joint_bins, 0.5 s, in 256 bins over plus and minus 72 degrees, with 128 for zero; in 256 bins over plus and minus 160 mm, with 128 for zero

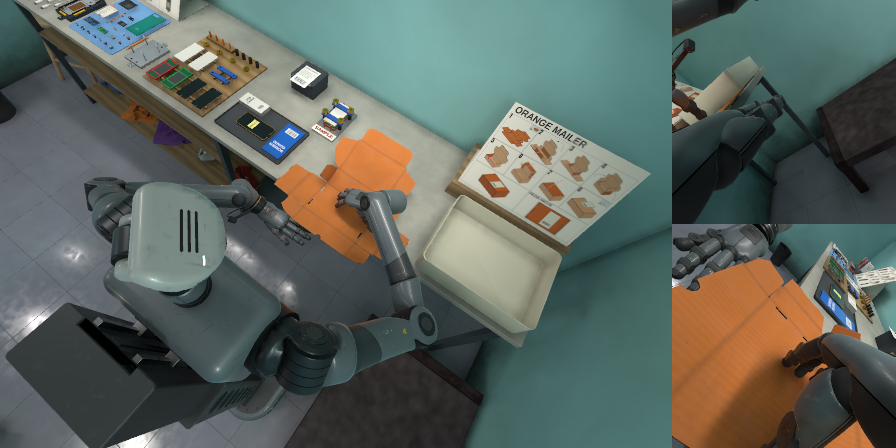R joints 45 45 -51 98 83 -60 -44, 564 -53 820, 11 1 -99, 0 100 1, 96, tips 17 -13 122, 29 106 123, 6 107 124, -18 107 121. L joints -2 60 -36 125 86 -39 -54, 372 106 736, 6 -30 -95, -18 93 -31, 28, tips 59 -103 74, 33 -143 96, 6 -153 101, -22 -142 101. Torso joints 615. Base. Camera 55 -236 1775, 41 19 -89, 59 -80 10

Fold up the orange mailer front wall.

128 128 128 128 128 128 128 255 128 128 128 128 128 128 128 128 128 128 128 128 131 132 132 137 126 125 140 75 128 128 128 128 128 128 128 128 128 128 127 126 128 128 128 128
